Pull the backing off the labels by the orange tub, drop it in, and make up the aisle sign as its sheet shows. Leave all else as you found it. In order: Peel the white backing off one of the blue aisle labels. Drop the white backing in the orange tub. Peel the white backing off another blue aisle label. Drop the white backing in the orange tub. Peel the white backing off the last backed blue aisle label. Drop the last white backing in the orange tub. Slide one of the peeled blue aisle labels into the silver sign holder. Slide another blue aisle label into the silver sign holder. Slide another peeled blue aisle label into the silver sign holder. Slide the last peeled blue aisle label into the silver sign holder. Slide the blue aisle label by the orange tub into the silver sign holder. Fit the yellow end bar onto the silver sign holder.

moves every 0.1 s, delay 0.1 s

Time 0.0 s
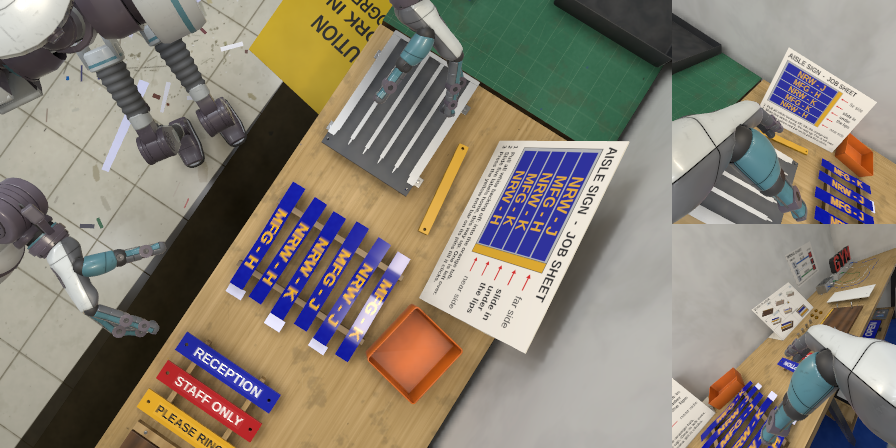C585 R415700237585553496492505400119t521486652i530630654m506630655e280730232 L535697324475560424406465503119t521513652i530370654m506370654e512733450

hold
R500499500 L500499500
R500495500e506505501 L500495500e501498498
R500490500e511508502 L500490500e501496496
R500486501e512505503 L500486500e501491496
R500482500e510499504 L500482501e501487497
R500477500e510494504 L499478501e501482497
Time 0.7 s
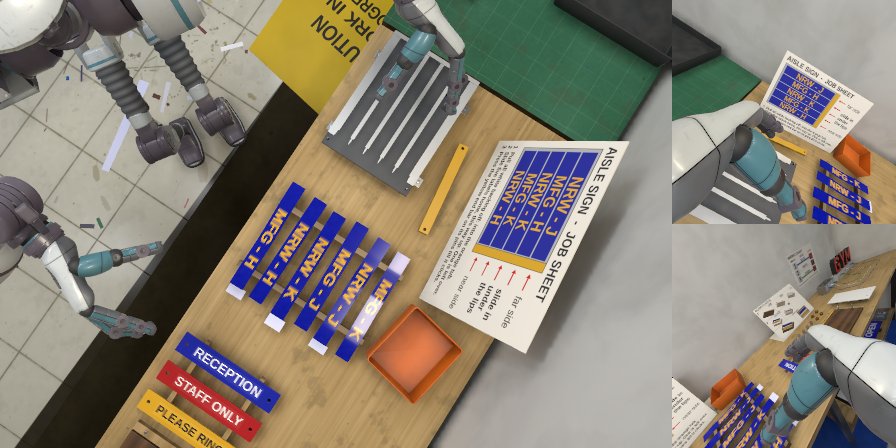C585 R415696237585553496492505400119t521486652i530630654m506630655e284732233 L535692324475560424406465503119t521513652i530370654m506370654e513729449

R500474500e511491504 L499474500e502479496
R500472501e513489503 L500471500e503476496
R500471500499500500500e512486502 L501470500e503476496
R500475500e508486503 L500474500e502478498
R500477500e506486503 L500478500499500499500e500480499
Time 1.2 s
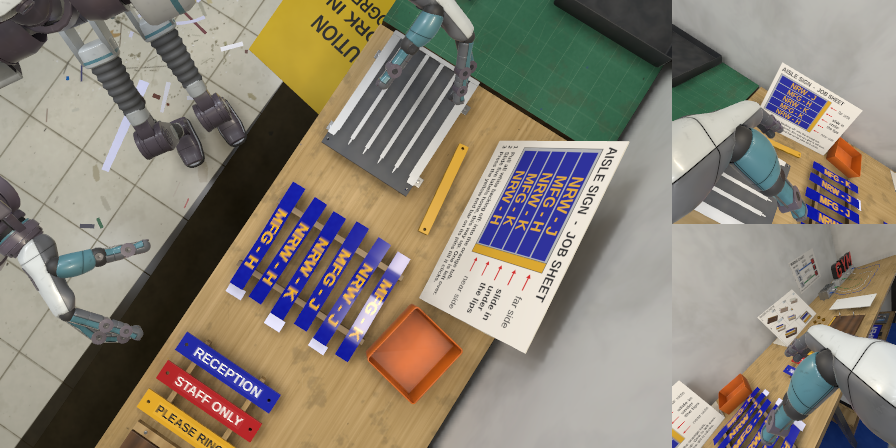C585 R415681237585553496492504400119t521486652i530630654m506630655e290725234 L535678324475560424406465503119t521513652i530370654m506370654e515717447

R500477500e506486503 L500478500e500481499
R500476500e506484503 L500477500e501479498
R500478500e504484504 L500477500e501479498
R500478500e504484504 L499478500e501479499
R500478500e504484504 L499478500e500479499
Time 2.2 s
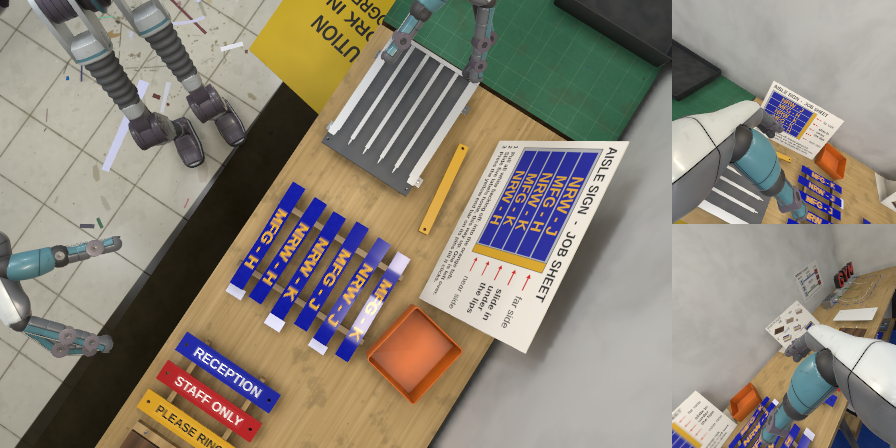C585 R415657237585553495492504400119t521486652i530630654m506630655e294708238 L534654324476559423406465503119t521513652i530370654m506370654e515695445

R500475501e501481506 L500476500e500478500
R500477501500500500500e502481507 L500476500e499478500
R500477501e500481509 L499478500e498478501
R500476500500500500500e500480510 L499476501499500500500e498477502
R499476500e500480510 L499476501e498477502
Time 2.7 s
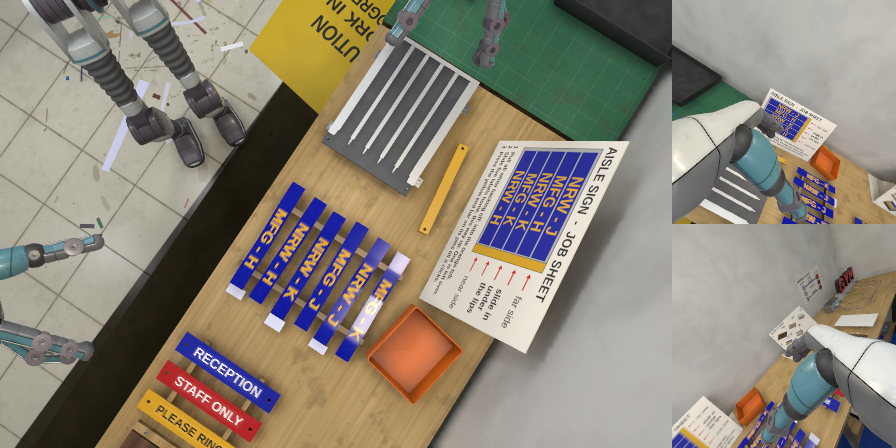C585 R415644237585552495492503400119t521486652i530630654m506630655e295697242 L534642324476559423406465503119t521513652i530370654m506370654e514683446

R499477501e500481511 L500476501e499476501
R500477501e500482512 L500477500e499475502
R500479500e499483514 L500480500e498476502
R500481499e499484516 L500481500e498477503
R500484499e499486518 L500483500e497478503
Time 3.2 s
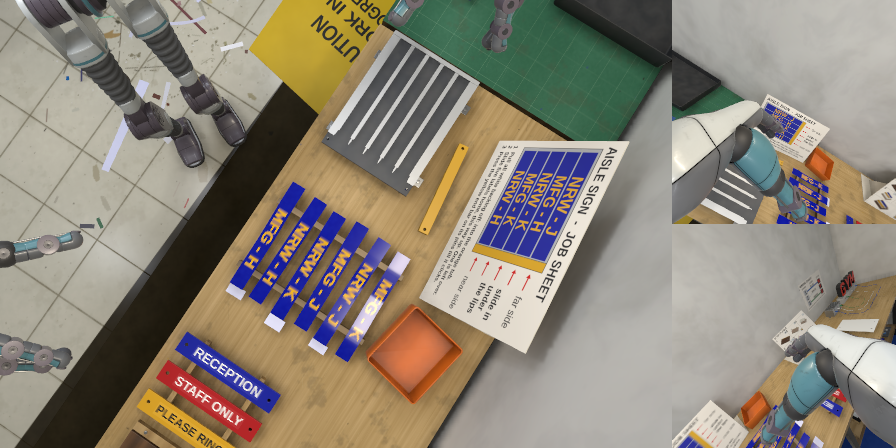C585 R415633237585552495492503400119t521486652i530630654m506630655e295688249 L534630324475559423406465504119t521514652i530370654m506370654e513671447

R500488499e497488520 L500486499501500500500e496479504
R501494499501500501500e500494518 L501493498e497485502
R501499499e505502512 L501498498501499500500e499492500
R501505498e507508506 L502504498e500499498
R501503498501501500500e505506501 L501502498501500500500e501501498
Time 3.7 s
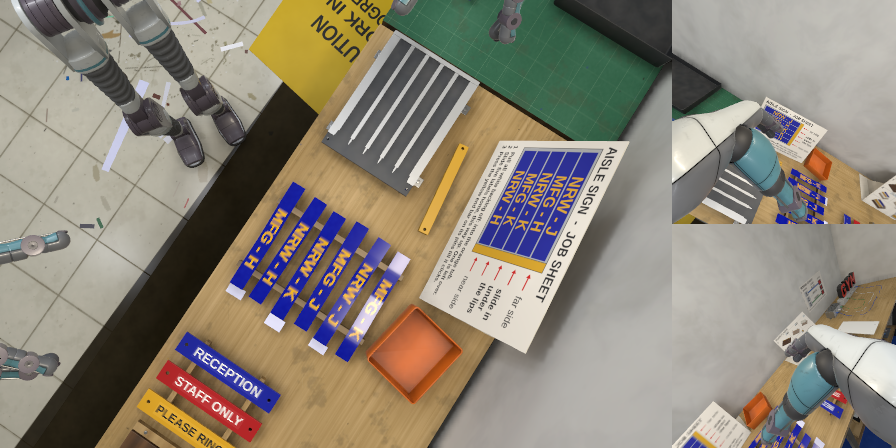C585 R415630237585553496492504400119t521486652i530630654m506630655e295687257 L535626324475560424406465503119t521514652i530370654m506370654e512666447

hold
hold
L499499502
B501499502
B504497510
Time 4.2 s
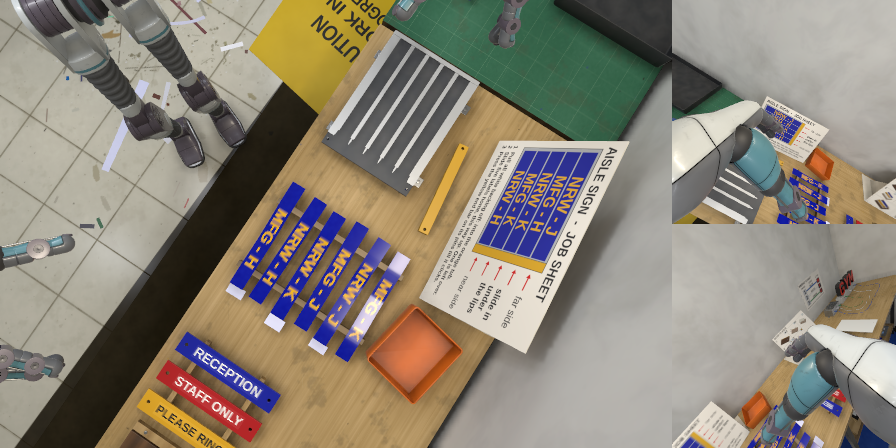C585 R415630237585553496492505400119t521486652i530630654m506630655e296687257 L535626323475560424406465503119t521514652i530370654m506370654e512665447

B510493523
B517488539
B523483553
L500499497 B528480564
B532478571
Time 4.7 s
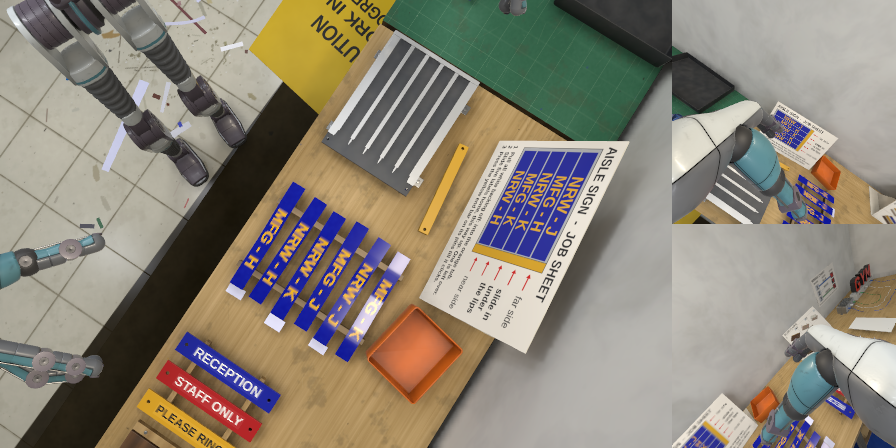C585 R432630236585553506504505400119t521486652i530630654m506630655e314687238 L540626337485560421407465491119t521514652i530370654m506370654e500666458

B534477575
B535477577
B533478575
B531480569
B527482560
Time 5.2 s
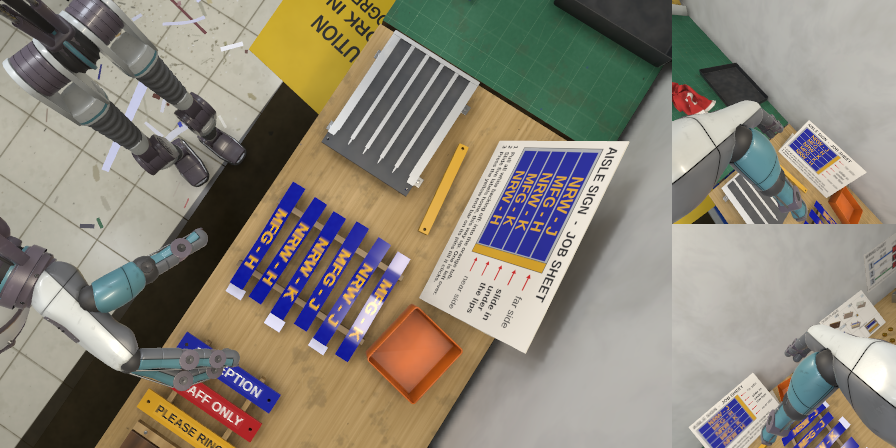C585 R468630240580553528530505405119t521486652i530630654m506630655e354687211 L545626366506560420412465467119t521514652i530370654m506370654e475666473

B521485549
B515489536
B509494520
hold
hold
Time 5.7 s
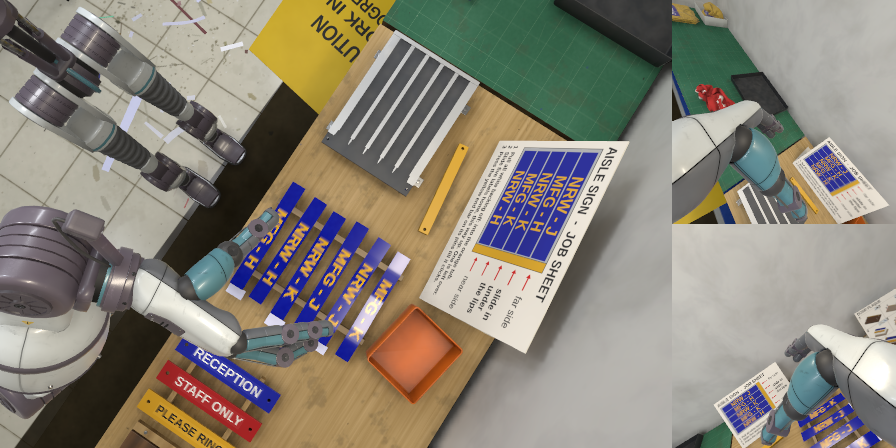C585 R486630246576553539543505410119t521486652i530630654m506630655e373687203 L545626381517560422418465455119t521514652i530370654m506370654e464666477

hold
hold
hold
hold
hold
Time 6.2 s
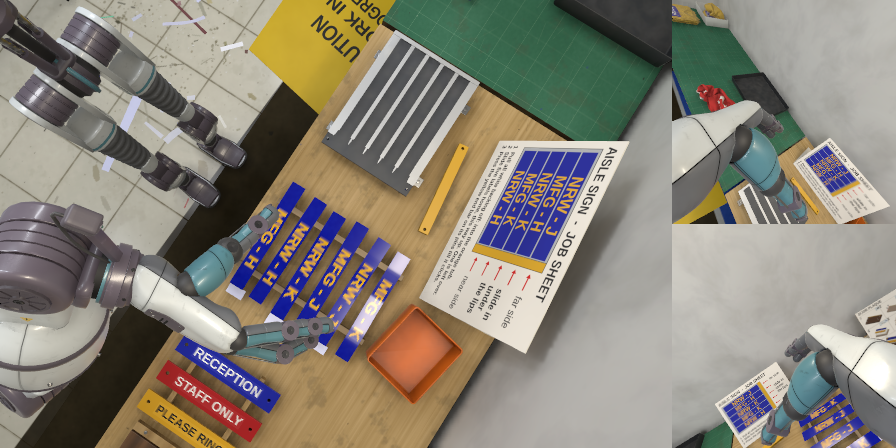C585 R485630246576553539543505410119t521486652i530630654m506630655e372687204 L545626381517560422418465455119t521514652i530370654m506370654e464665477

hold
hold
hold
R500500500 L500500500t500503499i500495498m500498499
Lt498513494i500490495m500490495
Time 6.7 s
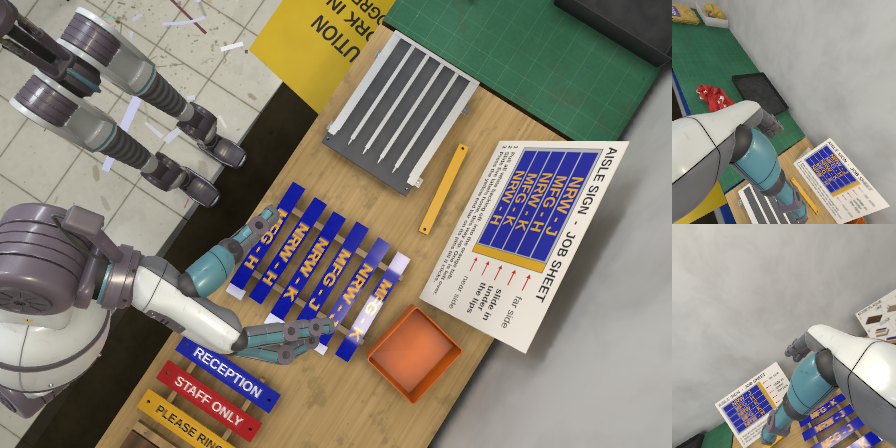C585 R485630246576553539543505410119t521486652i530630654m506630655e372687204 L545626381517560422418465455119t521514652i530369653m506369654e464665477

Lt498521488i500477485m500481487
Lt502524483i500475481m500478484
Lt500517486i500481482m500481484
Lt501509491m500489489
Lt500504495i500496495m500494494
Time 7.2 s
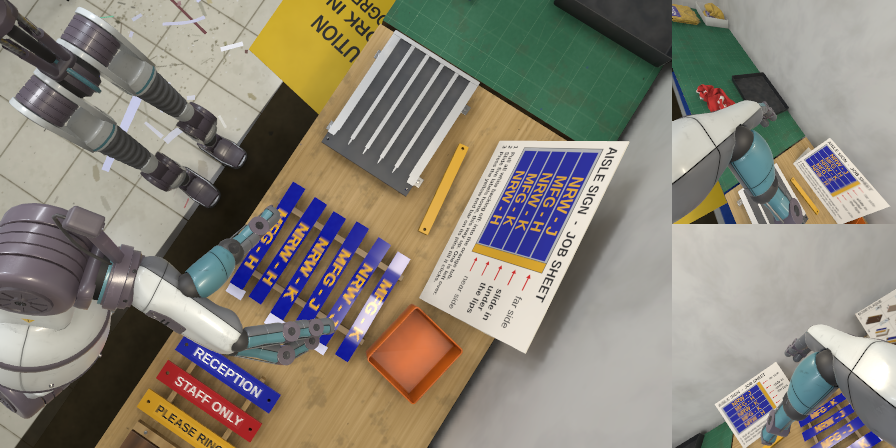C585 R485630246576553539543505410119t521486652i530630654m506630655e372687204 L545626381517560422418465455119t521542633i530342632m506342633e464665477

hold
hold
Ri499500500m500494500
Ri496500500m500465495
Ri494500499m501435470
Ri493500499m502439449
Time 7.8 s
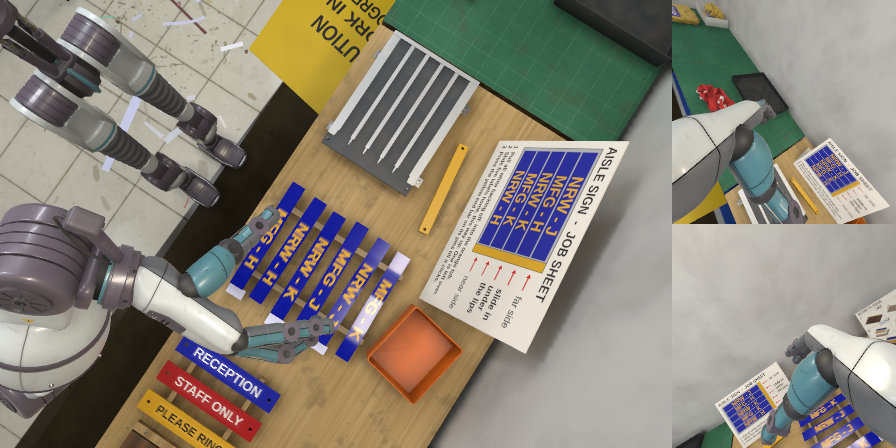C585 R485630246576553539543505410110t521486652i527629654m506604652e372687204 L545626381517560422418465455119t522544630i530340630m506340631e464665477

Rm503466449
Rm502490470
hold
hold
hold
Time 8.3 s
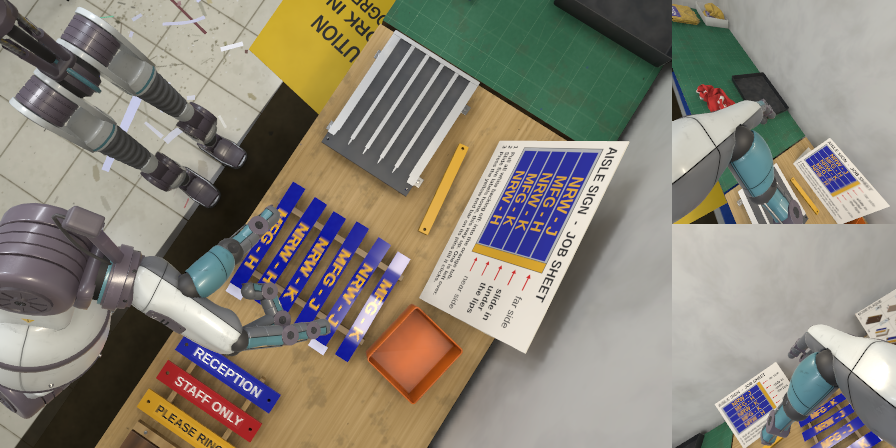C585 R485630246576553539543505410085t521486652i521629653m509555594e372687204 L545626381517560422418465455119t522544630i530340630m506340631e464665477

hold
hold
hold
hold
Rm500500499
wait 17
R499501500i500497501 L499501499
R496507499497499500500t500504501i500489502 L497504495501503498500t500496503i500504504m500504504
R492516498494498501500t500507502i500486502 L493509490503506496500t500495504i500505505m500505505
R486527496491496501500t500509501i500487501 L487516482505510493500t500495504m500505505
R481534495488494501500t500510500i500489500 L482521476506513490500t500498502i500499500m500501500
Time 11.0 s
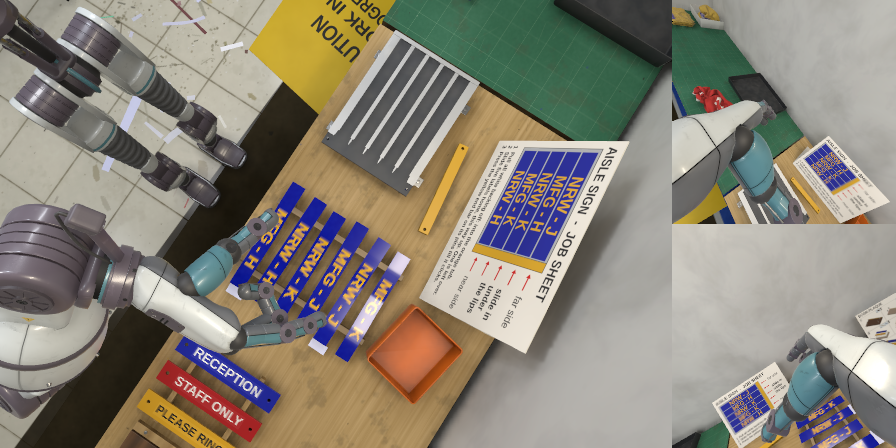C585 R483634245575555537544500410074t522491653i521617655m509555593e365689202 L544629379515562423414469459119t522540633i530344634m506344635e463669476

R478538495487494501500t500510500i500490500 L481524473506514489500t500496502i500503502m500502501
R478538496486494501500t500510500i500490500e444507494 L481523473506515489500t500499500i500501501m500501501
R479539496486494501500t500510500i500490500 L481524474506515489500t500499500i500502501m500500501
R479539496486494501500t500511500i500489500 L481524474506515489500t500494504i500504503m500502501
R479539496487494501500t499510500i500489500 L481524474506515489500t500500501i500499500m501500500
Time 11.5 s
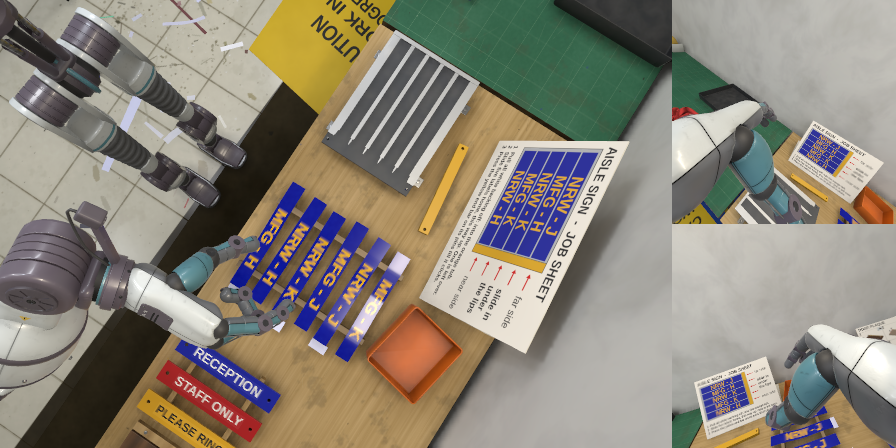C585 R472654243570565530554480418049t522508653i522600655m509555593e337693200 L534641365508569428402491480119t522537635i530346636m506345637e459680474

R479539496487493501500t500510500i501489500 L481524473506515489500t500498501i500502501m500502501
R479540495487493502500t500510500i501490500e445492500 L481524473506515489500t500503499i500499500m500500501
R479539496487494501500t500510500i500495500e447488501 L480524473506515489500
R479539496487494501500t500510500i501495500 L481524474506515489500
R479539496487494501500t500511500i501496500 L481525474506515490500
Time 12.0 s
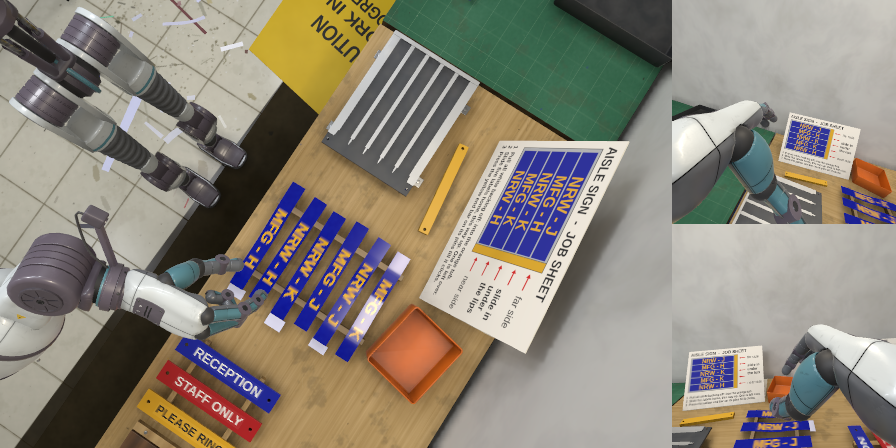C585 R461674240566572521563462432026t521524654i522586655m509555593e309690200 L524654351505576435401512507119t522537637i530347637m506346638e455686473

R479540496486494502500t500500499i500498500 L481524474506514490500e497502502
R479540496486494501500t501507498i501490498m500500499 L480524473506514489500e499499502
R479540496487494501500t500501500i500499500m499500500 L480524473506515489500e501498501
R479540496487494501500t500503500m500500501 L481524473506515489500e502499499
R479539496486494502500t499502501 L481523473506515489500
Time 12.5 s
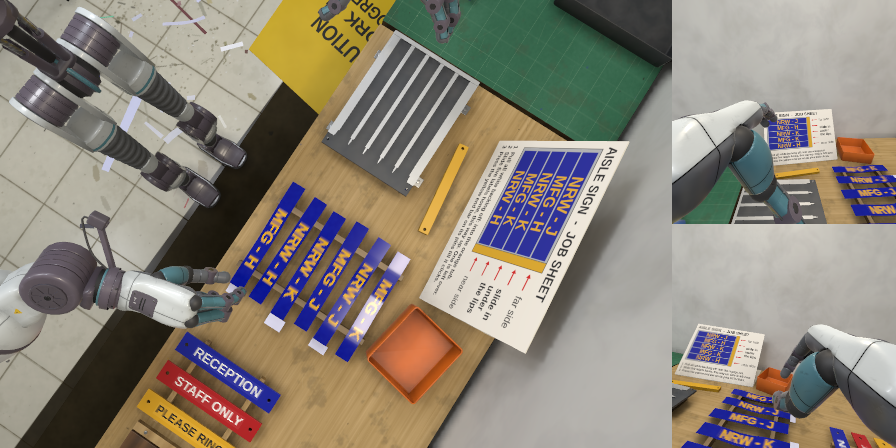C585 R450695237563577509570449450014t522532653i523579654m508555592e289683203 L514667338504583444411528535119t522537637i530347637m506346638e455685473

R479540496486494502500t500506499i501494499m500500499 L481524474506515489500
R479541496487494502500t501514497i502485496m500499496e474489508 L480525474506515490500
R479540496487494501500t500500501i500501500m500499500e476491509 L480524474506515490500
R479539495487494501500t500496501i499508501m500500502 L481523473506514489500
R479539496487494501500i498510502 L481525473507514489500
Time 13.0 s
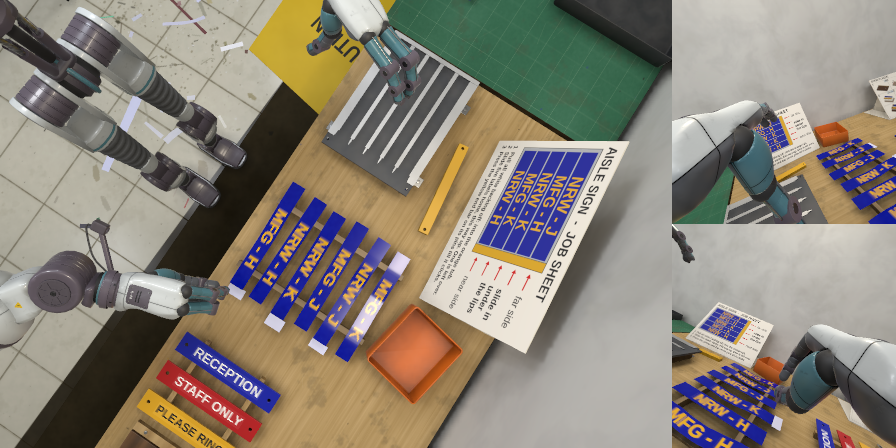C585 R439716235561579496575441472005t522539653i524575653m509554592e276678208 L505679324507588453430538560119t522537637i530347637m506346638e459685470

R483532497489495501500t500498500 L480524473506515489500
R488523498493497501500 L480524474506515489500
R494512499496498501500 L480524474506515489500
L481524474507515489500
L480524473507515490500
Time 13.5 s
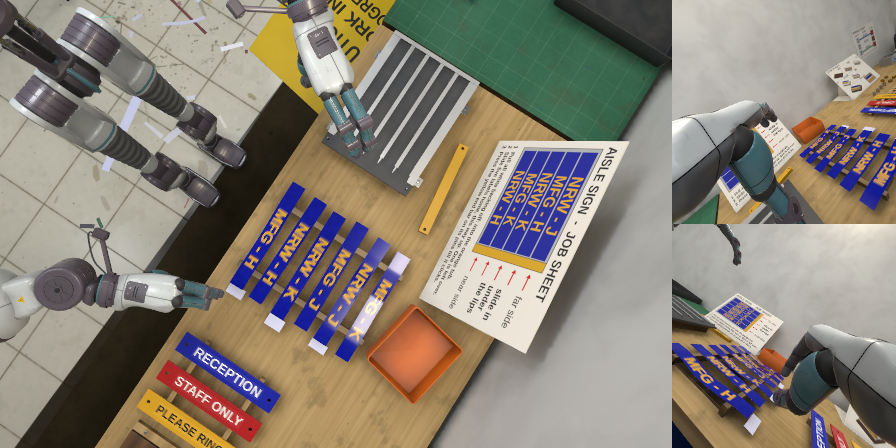C585 R432728233561579489578438486013t522535653i523581655m509554593e270680212 L495692311515591461457541580119t522537637i530347637m506346638e465691460

L480524473506515490500
L480524474506515489500
L480524474506515489500
L479524474506515489500
L479525474506515489500
